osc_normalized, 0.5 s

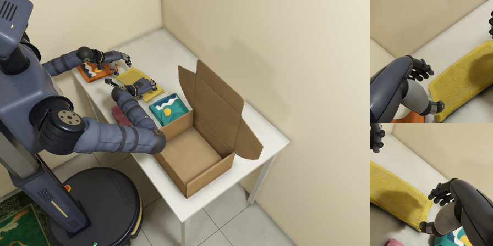R 488 108 844, 30 18 -94, 91 23 34, 50, tips 15 14 125, 21 79 126, 4 79 126, -12 80 122, -27 82 109. L 469 293 859, 27 -6 -96, -96 -3 -27, 60, tips 15 -9 124, 21 -84 125, 4 -84 125, -12 -85 122, -28 -87 110. Base. Camera 79 -804 1933, 34 48 -81, 81 -58 0

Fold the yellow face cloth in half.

[0.005, -0.087, 0.160, -0.025, 0.109, 0.056, -0.05, 0.000, 0.000, 0.000, 0.000, 0.000, 0.000, 0.000, 0.000, 0.000, 0.000, 0.000, 0.000, 0.000, 0.000, 0.000, 0.110, -0.145, 0.084, 0.063, 0.107, -0.257, -0.24, 0.000, 0.000, 0.000, 0.000, 0.000, 0.000, 0.000, 0.000, 0.000, 0.000, 0.000, 0.000, 0.000, 0.000, 0.000, 0.000, 0.000, 0.000]
